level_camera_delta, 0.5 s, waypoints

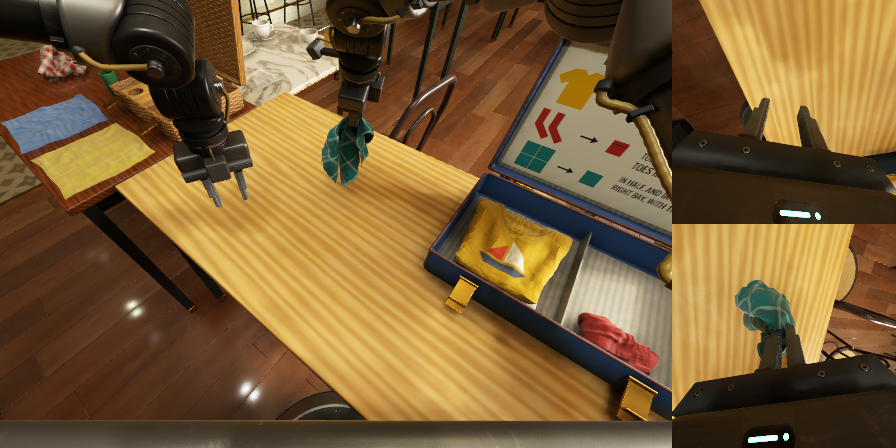R 40 344 554, 1 93 37, 27 -36 89, 8. L -202 403 382, -1 100 0, 92 1 39, 40. Base. Head 0 52. Camera 556, 0 79 61, 100 0 0

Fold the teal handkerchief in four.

R504488512508468494496 L500500500 B500500500
